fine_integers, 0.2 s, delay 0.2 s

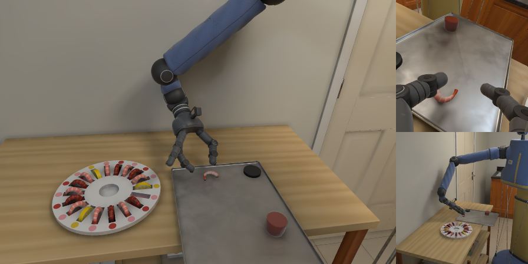R 619 -247 72, -69 49 -53, 48 86 17, 95, tips 0 -35 175, 15 124 157, -15 42 178. Base. Camera 343 381 567, 37 -79 -49, -89 -45 3
61914,-24739,7246,-4480,-21246,-4718,9544,0,-3450,17532,1517,12446,15724,-1517,4241,17834,0,0,0

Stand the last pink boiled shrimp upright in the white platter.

60744,-26661,4543,-6401,-19630,-6228,9557,0,-3448,17537,1517,12676,15559,-1517,4270,17898,3,5,6
